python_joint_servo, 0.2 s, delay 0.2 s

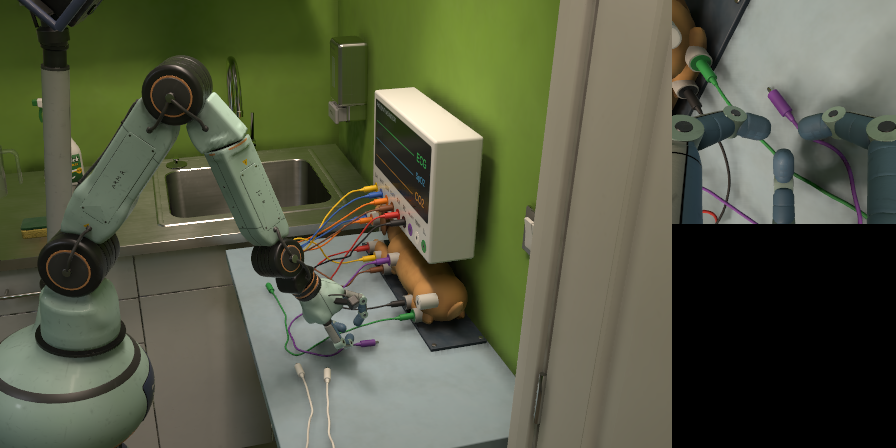R joints 17 21 131 -52 -22 -151, 476 -81 48, 59 10 -80, -79 -13 -60, 25, tips 0 -20 133, 18 11 133, -18 10 132. Torso joints 282. Camera 130 -1302 887, 23 88 -43, 97 -25 -1
arm.servo_j([0.295, 0.369, 2.291, -0.906, -0.383, -2.627])
arm.gripper.move(0.025)
arm.move_thumb(0.000, -0.020, 0.133)
arm.move_index(0.018, 0.011, 0.133)
arm.move_middle(-0.018, 0.010, 0.132)
torso.move(0.282)

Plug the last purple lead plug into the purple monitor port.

arm.servo_j([0.260, 0.478, 2.211, -0.836, -0.394, -2.694])
arm.move_index(0.019, 0.011, 0.133)
arm.move_middle(-0.019, 0.011, 0.132)
